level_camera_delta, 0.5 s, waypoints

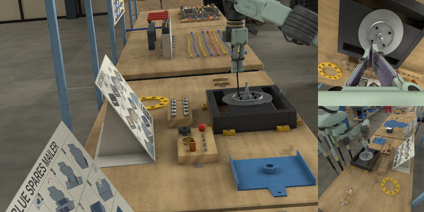R 245 434 1814, -3 100 2, 30 2 -95, 4. Base. Camera 614, -3 29 96, 100 9 0

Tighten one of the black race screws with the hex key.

R502500494501366499496
